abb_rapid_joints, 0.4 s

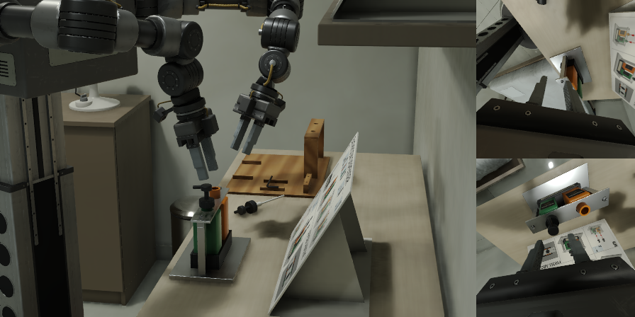R joints 92 7 -102 102 -72 -13 166, 502 -12 228, 21 12 -97, -32 95 5, 48. L joints 89 47 -105 113 -55 13 52, 434 202 216, -16 -45 -88, 97 -25 -4, 34. Torso joints 862. Camera 1508 -1240 733, -58 76 -29, 80 60 -1
T_ROB_R: MoveAbsJ [92.4,6.7,-102.4,102.2,-71.5,-13.0,166.2], vmax, fine, tool0;
T_ROB_R: g_MoveTo 47.9;
T_ROB_L: MoveAbsJ [88.9,47.2,-105.5,113.4,-54.9,12.7,52.3], vmax, fine, tool0;
T_ROB_L: g_MoveTo 33.5;
Set_torso [862.2];

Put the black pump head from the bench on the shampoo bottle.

T_ROB_R: MoveAbsJ [92.9,8.4,-101.8,106.6,-70.6,-18.0,168.3], vmax, fine, tool0;
T_ROB_L: MoveAbsJ [83.9,52.6,-112.9,121.6,-54.8,-15.2,50.9], vmax, fine, tool0;
Set_torso [858.7];
